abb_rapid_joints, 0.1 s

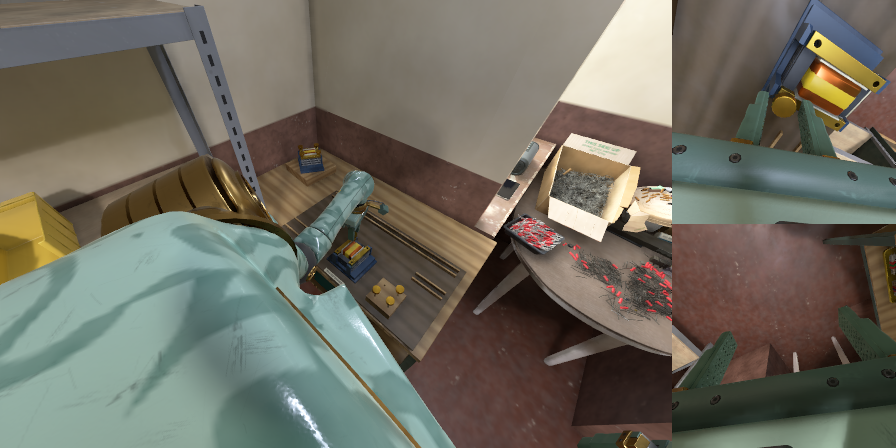R joints 78 47 -94 118 106 -100 103, 371 -187 1086, 0 -1 -100, 0 100 -1, 110. L joints 15 18 25 79 54 -125 139, 380 485 927, -1 -1 -100, -85 -53 1, 33. Torso joints 511. Base. Head 60 48. Camera 63 68 1548, 34 58 -74, 86 -51 0
T_ROB_R: MoveAbsJ [78.4,46.9,-93.5,118.2,106.3,-99.9,103.3], vmax, fine, tool0;
T_ROB_R: g_MoveTo 110.0;
T_ROB_L: MoveAbsJ [15.4,18.3,24.7,79.2,54.4,-124.8,138.9], vmax, fine, tool0;
T_ROB_L: g_MoveTo 33.2;
Set_torso [511.5];
Set_base [0.0,0.0,0.0];
Set_head [59.6,47.8];

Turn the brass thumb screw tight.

T_ROB_L: MoveAbsJ [17.6,14.1,29.7,79.4,48.2,-125.9,156.7], vmax, fine, tool0;
Set_base [-0.1,-0.2,0.0];
Set_head [59.5,47.8];
